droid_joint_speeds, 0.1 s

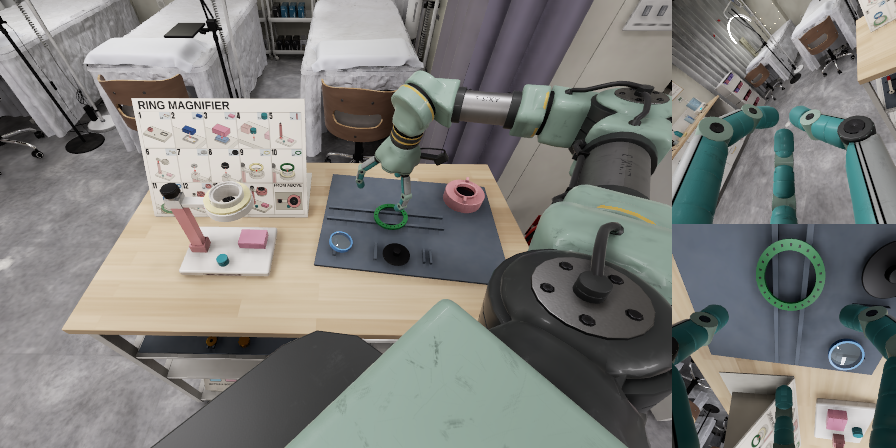R joints 78 83 -85 109 -126 89 76, 419 -491 930, 19 -3 -98, -24 97 -7, 102, tips 0 -59 147, 51 29 147, -51 29 147. L joints -48 30 81 132 -77 61 -157, 256 474 1122, 96 -27 -10, -28 -94 -18, 12, tips 0 14 147, 12 -7 146, -13 -7 146. Torso joints 383. Base. Head -40 49. Camera 82 -51 1415, 50 -42 -75, -64 -77 0

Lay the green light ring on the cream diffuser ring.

[0.02, -0.15, -0.35, -0.43, 0.23, -0.09, -0.24, 0.28, 0.000, 0.000, 0.000, 0.000, 0.000, 0.000, 0.000, 0.000, 0.000, 0.00, -0.01, 0.01, 0.00, 0.01, 0.01, -0.01, 0.91, 0.000, 0.000, 0.000, 0.000, 0.000, 0.000, 0.000, 0.000, 0.000, 0.000, 0.000, 0.000, 0.00, 0.00, 0.00]
